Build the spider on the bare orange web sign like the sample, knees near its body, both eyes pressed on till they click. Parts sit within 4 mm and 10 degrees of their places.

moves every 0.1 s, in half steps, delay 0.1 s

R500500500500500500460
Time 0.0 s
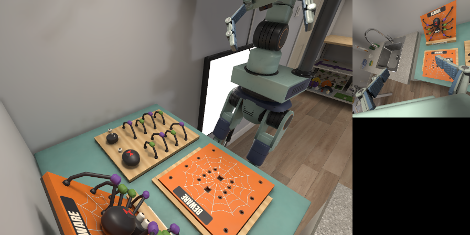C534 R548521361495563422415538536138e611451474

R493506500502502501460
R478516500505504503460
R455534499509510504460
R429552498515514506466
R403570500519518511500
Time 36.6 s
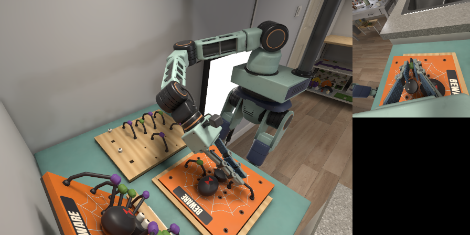C534 R540605335565564459446500416014e508556450

hold
R500502500502500501510
R500502500502500501506
hold
hold
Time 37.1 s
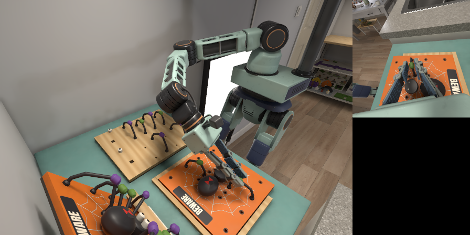C534 R540606334564565459446500416021e508556450

R500498500
R500488500
R499474502
R495454504501500503500
R489442509504500505500
R474446524507502512500
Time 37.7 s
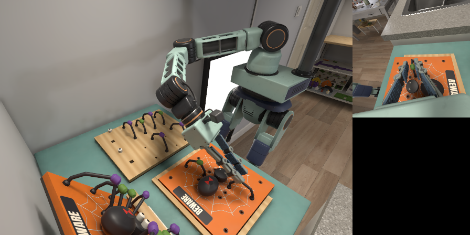C534 R539600335564565459446500416021e507552450

R457464539512504518500
R436482556516506526500
R422496565522508532500
R412500576526510537500e503426531
R411502578527510538500e507428529
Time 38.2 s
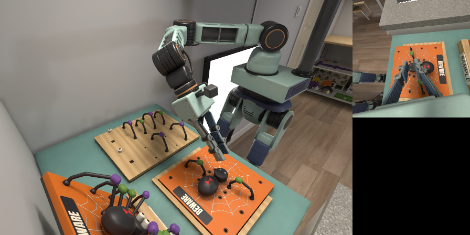C534 R525592347547581466442499418021e506534457

R407502580529510536500
R407500580529510536500
R410500576530510535500
R410500576531510536500
R408502578531508536500
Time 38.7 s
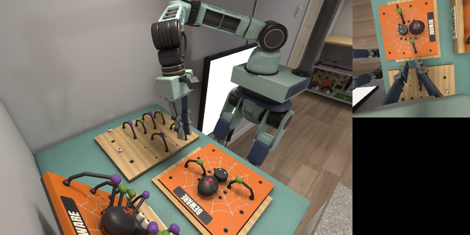C534 R501592369514598487434499425021e509516463

R408502578532508534500e514460490
R407500580532510534500e513466485
R413500574532510531500e511474481
R423504567529508529500e506484477
R436514556525506524500e502496479
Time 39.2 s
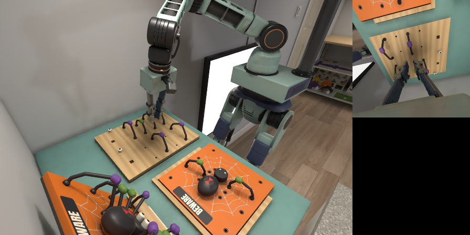C534 R476592391484597516428500431021e512505461

R454526539518504517500
R473534523512502511500
R486530510506502506500
R496522502
hold
